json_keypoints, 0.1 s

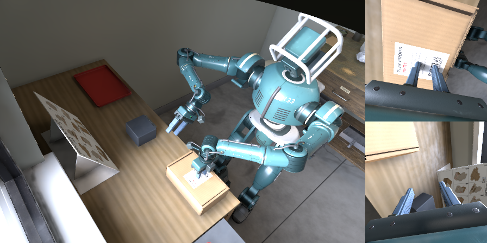R 518 -215 1023, 71 -3 -70, 70 -3 71, 60. L 521 -3 941, 1 0 -100, -100 3 -1, 28. Base. Camera 1075 344 1957, -50 -46 -74, -75 65 11
{"right": {"points": [432.1, -212.3, 1107.2, 489.7, -214.5, 994.6, 545.8, -216.5, 1051.9]}, "left": {"points": [520.1, -3.0, 1060.9, 497.3, -2.2, 940.7, 544.9, -3.8, 941.1]}, "base": [0.0, 0.0, 0.000]}

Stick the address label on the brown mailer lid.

{"right": {"points": [433.6, -214.6, 1107.8, 489.5, -216.3, 994.3, 546.4, -218.4, 1050.8]}, "left": {"points": [521.4, -3.4, 1055.2, 497.4, -2.5, 935.2, 545.3, -4.1, 935.2]}, "base": [0.1, 0.0, 0.000]}
